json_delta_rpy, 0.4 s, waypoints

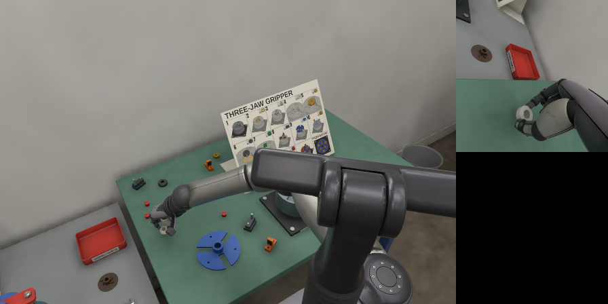R 594 107 888, 0 0 -100, 81 59 0, 11, tips 13 23 104, 13 56 105, 6 36 54, -8 35 49. Base. Camera -79 202 1721, 69 -35 -64, -49 -87 -5

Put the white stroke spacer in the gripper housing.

{"arm": {"position": {"x": -1.7, "y": -3.6, "z": 3.9}, "rotation": {"roll": 0.0, "pitch": 0.1, "yaw": 0.8}, "grip": 0.00, "thumb": {"thumb_x": 0.8, "thumb_y": 10.4, "thumb_z": -2.3}, "index": {"index_x": 1.6, "index_y": -10.8, "index_z": -3.0}, "middle": {"middle_x": 0.0, "middle_y": 1.0, "middle_z": -0.7}, "ring": {"ring_x": 0.0, "ring_y": 0.8, "ring_z": -1.8}}}
